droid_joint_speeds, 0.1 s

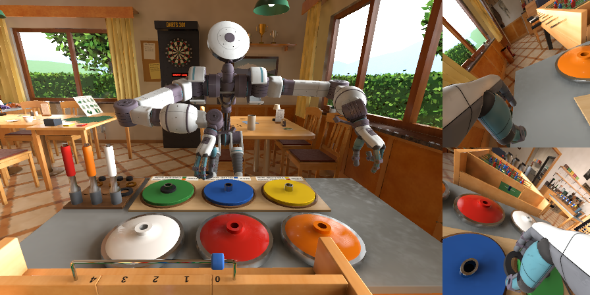R joints 100 43 -90 128 -145 102 -71, 615 -106 115, 0 -1 -100, 89 -45 1, 60, tips 22 17 153, 30 96 154, 6 98 154. L joints 94 87 -75 109 56 -56 54, 666 576 171, -1 0 -100, -94 -35 1, 35, tips 21 -20 153, 21 -96 155, 8 -54 93. Torso joints 406. Base. Camera 1502 -51 505, -96 1 -29, 1 100 1

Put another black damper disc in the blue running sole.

[0.00, -0.15, -0.11, -0.09, -0.13, -0.15, -0.13, 0.63, 0.000, 0.000, 0.000, 0.000, 0.000, 0.000, 0.000, 0.000, 0.000, 0.00, 0.00, 0.00, 0.00, 0.00, 0.01, 0.00, 0.71, 0.000, 0.000, 0.000, 0.000, 0.000, 0.000, 0.000, 0.000, 0.000, 0.001, 0.000, 0.000, 0.00]
